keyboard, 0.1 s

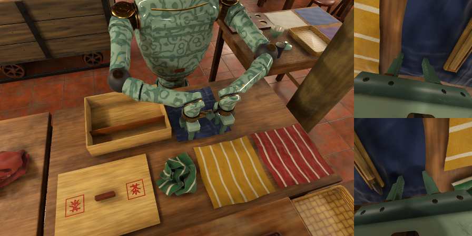R 75 797 516, 0 100 -1, 27 -1 -96, 45. L 220 798 553, 0 100 -1, -28 1 96, 46. Base. Camera 813, 2 80 60, 100 -3 0

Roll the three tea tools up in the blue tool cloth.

R> f1 L> f1
